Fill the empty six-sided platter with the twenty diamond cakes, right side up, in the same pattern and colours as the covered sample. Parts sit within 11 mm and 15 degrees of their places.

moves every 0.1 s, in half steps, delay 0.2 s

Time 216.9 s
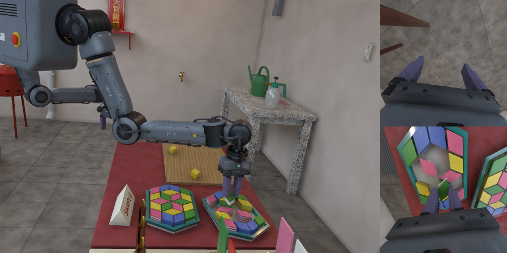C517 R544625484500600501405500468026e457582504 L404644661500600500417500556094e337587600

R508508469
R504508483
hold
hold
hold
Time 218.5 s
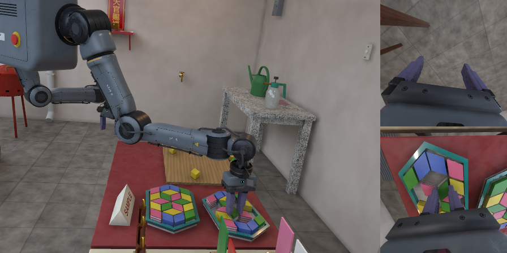C517 R546633471500600499404500471026e460580499 L403644661500600500417500556094e337587600

hold
R501500502500500500514
hold
hold
hold
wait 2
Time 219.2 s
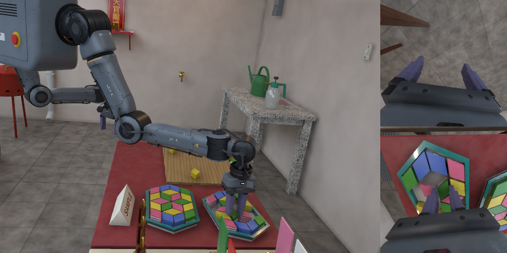C517 R546634471500600499404500471035e460580499 L404644661500600500417500556094e337587600

R497496503
R495488509
R488486529500496500500
R477488556500492500500
R466494578500492500500
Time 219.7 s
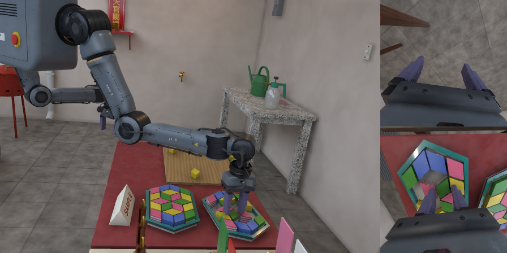C517 R546632472500600499404500471040e459580500 L404644661500600500417500556094e337587600

R460498589500490500500
R459500592501488502500
R461498593501488502500
R462498595500488500500e456514519
R461500593500488500500
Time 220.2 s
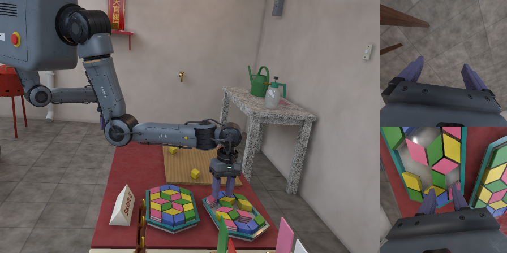C517 R537630493500600499407500462040e448586508 L403644661500600500417500556094e337587600

R459500592501490502500
R461498593501490502500
R461498590501488502500
R463498586501490502500
R468500574502492499500
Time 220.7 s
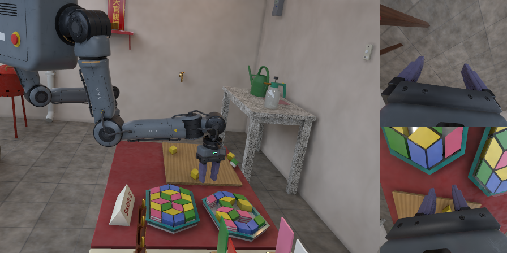C517 R527630516500600499411500453040e437589513 L403644661500600500417500556094e337587600

R475500560502492499500
R480500545501494502500
R489498530501496502500
R493498516500498500500
R497500505
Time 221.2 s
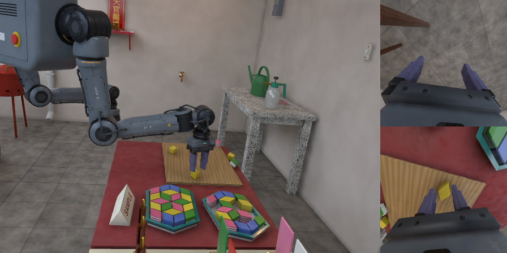C517 R518629538500600500416500445040e432590515 L403644661500600500417500556094e337587600

hold
hold
hold
R498508501
R497518500501500502500
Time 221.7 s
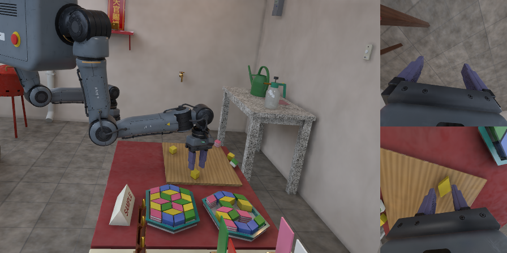C517 R517629540500600500417500445040e431590516 L404644661500600500417500556094e337587600

R497522497
R499518498
R500510500
hold
hold
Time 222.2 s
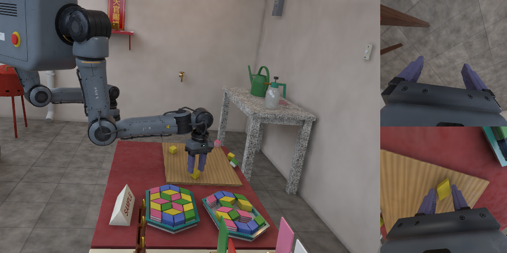C517 R517633540500600500417500445040e431590516 L403644661500600500417500556094e337587600

R500500500500500500497
hold
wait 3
R500500500500500500497
hold
R500500500500500500497
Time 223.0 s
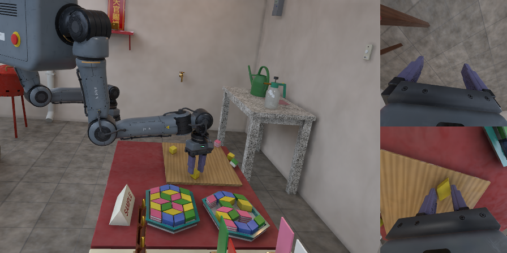C517 R517634540500600500417500445037e431590516 L404644661500600500417500556094e337587600

hold
R500500500500500500497
hold
hold
R500498500
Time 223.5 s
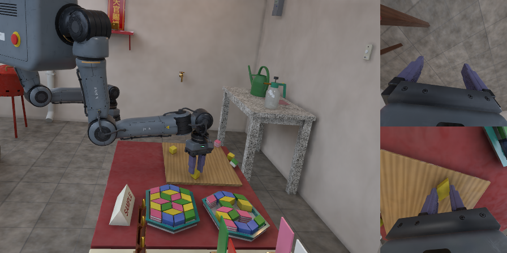C517 R517634540500600500417500445030e431590516 L404644661500600500417500556094e337587600

R500486500500500500497
R503474495
R510468471500504500500
R518466443500508500500
R524476420500510500497
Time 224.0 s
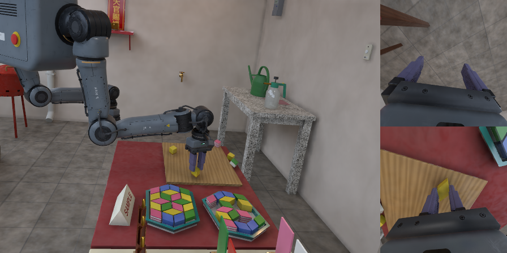C517 R518630539500600500417500445028e431590516 L403644661500600500417500556094e337587600

R529490407500512500500
R530498405500514500500
R530498405500514500500
R530500405500514500500
R531500403499514498500
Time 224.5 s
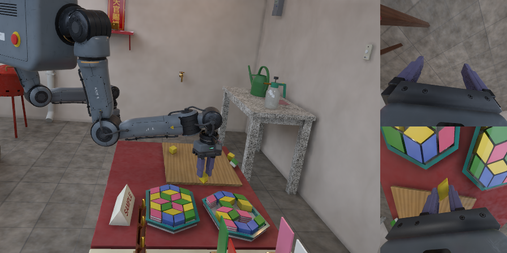C517 R524626515500600501411500455026e435590514 L404644661500600500417500556094e337587600

R529500407497514500500
R526498416497512500497
R520500431499510498500
R517502446500508500500
R512504464500506500500
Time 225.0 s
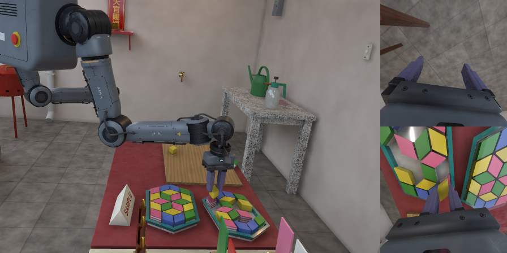C517 R531626492500600500406500466026e444587509 L404644661500600500417500556094e337587600

R508502478
R502502490
hold
hold
hold
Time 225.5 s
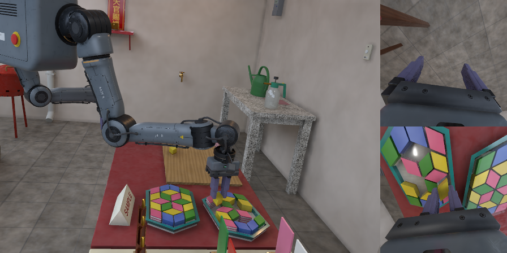C517 R534627483500600501405500470025e448586506 L403644661500600500417500556094e337587600

R499506498500502500500
R497512497
R499520498
R500526500
R500524500
R500520500
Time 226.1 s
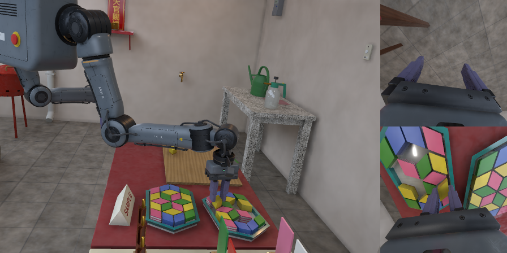C517 R534630483500600501404500471025e447586506 L403644661500600500417500556094e337587600

R500510500
hold
R500500500
hold
R500500500500500500515
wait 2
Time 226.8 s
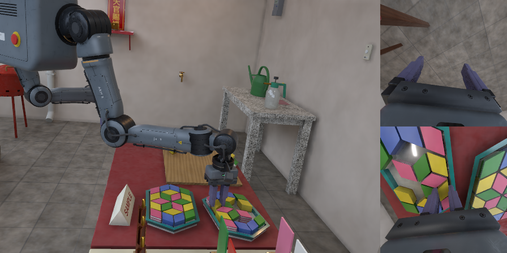C517 R534633483500600501404500471025e447586506 L404644661500600500417500556094e337587600

hold
R498498501
R498488507
R494480515
R485480541500498500500
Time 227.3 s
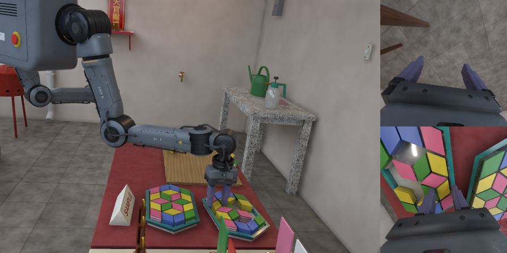C517 R534633483500600501404500471040e446586506 L404644661500600500417500556094e337587600

R474486572500496500500
R465494589500494500500e459512514
R465500595
R465502595500496503500
R466500596501494502500
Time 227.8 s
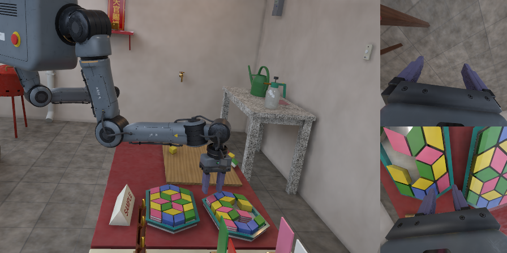C517 R529629497501600500405501468040e440589509 L403644661500600500417500556094e337587600

R465500598500494500500
R462502597500494500500
R463502596
R465500595501496502500
R466500596501494502500
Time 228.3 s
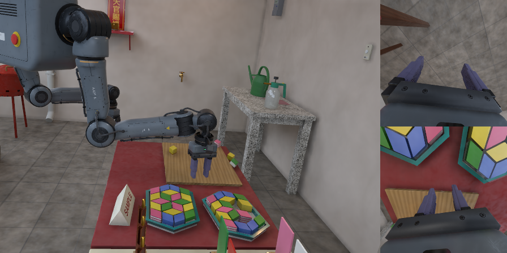C517 R519629524500600500407500463040e430590512 L403644661500600500417500556094e337587600

R465500598500494500500
R465500598500494500500
R465500595
R466500596503496500500
R465500598503494500500
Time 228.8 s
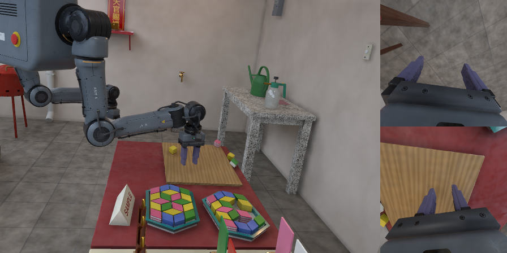C517 R509629551500600499409500459040e429591514 L403644661500600500417500556094e337587600

R463500596501494502500
R465500595500494500500
R468500592500494500500
R468500587
R472500573501496502500
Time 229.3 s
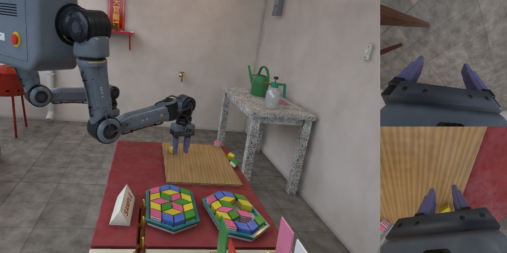C517 R500629576500600500411500455040e432590520 L403644661500600500417500556094e337587600

R478500558
R485500538500498500500
R492500525
R496500511
hold
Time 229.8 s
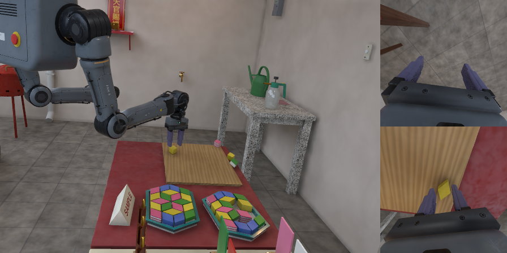C517 R493629597500600499413499452040e435588529 L403644661500600500417500556094e337587600

hold
hold
R498510501502500499500
R497518500
R497520500
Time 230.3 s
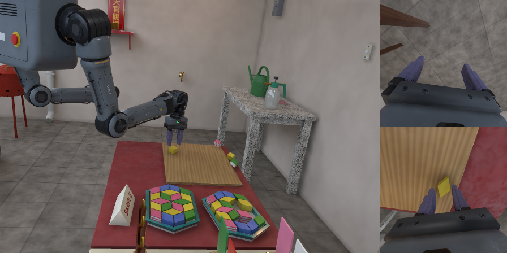C517 R492629598500600500413500451040e436588529 L404644661500600500417500556094e337587600

R500518500
R500512500
hold
hold
hold
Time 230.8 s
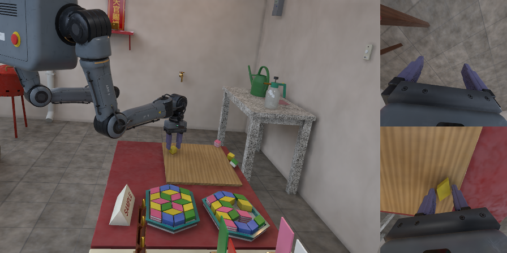C517 R492634598500600500413500451040e435588529 L404644661500600500417500556094e337587600

R500500500500500500497
hold
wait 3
R500500500500500500497
hold
R500500500500500500497
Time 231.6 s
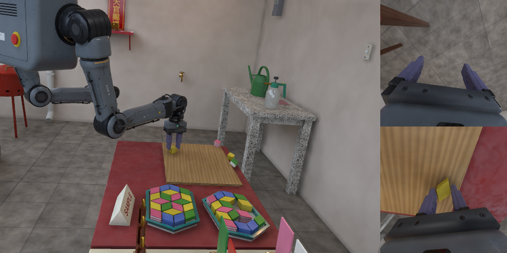C517 R492634598500600500413500451037e434588529 L404644661500600500417500556094e337587600

hold
R500500500500500500497
hold
hold
R500492500500500500497
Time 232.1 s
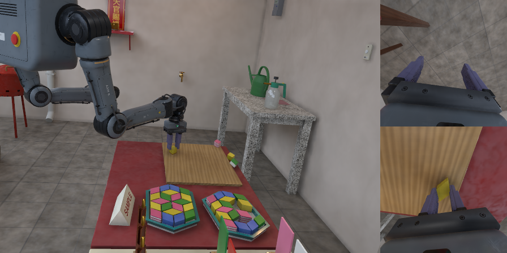C517 R492634598500600500413500451030e434588529 L404644661500600500417500556094e337587600

R502476499
R510466481502504499500
R524464454500512500500
R535474426500520500497e503506466
R542486413500524500500e501506460
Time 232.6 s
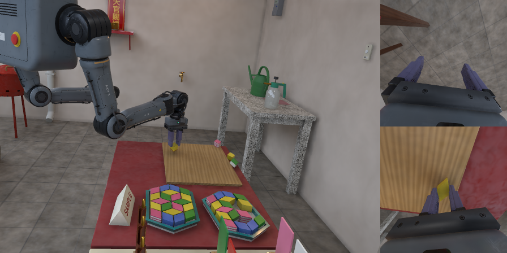C517 R493629595501600501411501454028e435588528 L403644662500600500417500556094e337587600

R544498406498526501500e495504463
R544500406500526500500e496504467
R544500406500526500500
R545500405498526501497
R546500406500526500500
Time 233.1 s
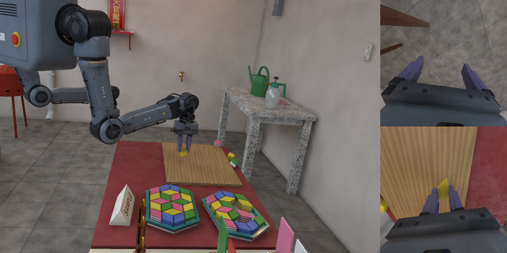C517 R505626570500600501403500476027e434590518 L403644661500600500417500556094e337587600

R545500405500526500500
R545502405497524500500
R545502405497526500500
R546500406500526500500
R545498407500526500500
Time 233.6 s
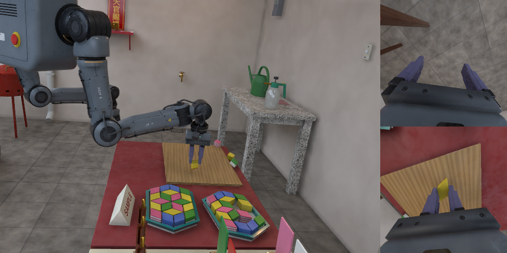C517 R517626543500600500400500500026e434590513 L403644661500600500417500556094e337587600

R544500406499526498500
R545500405499526498500
R545500405500526500500
R546500406500526500500
R546500406497524500500
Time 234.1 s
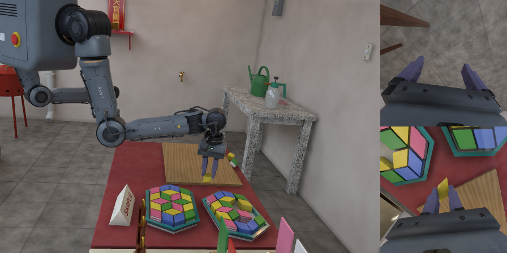C517 R529626517500600501403500526025e440589510 L403644661500600500417500556094e337587600

R544500406497524500500
R544498406499526498500
R545498405500526500500
R544500406500526500500
R542500410499524498500
